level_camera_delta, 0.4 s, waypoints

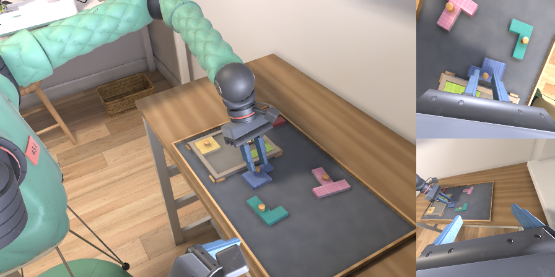R 28 459 276, 63 52 58, 65 6 -75, 110. L 57 649 694, 20 94 -27, -82 0 -57, 28. Camera 1460, -6 63 78, 100 9 0

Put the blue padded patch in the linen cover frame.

R500500500 L500510500500500500500
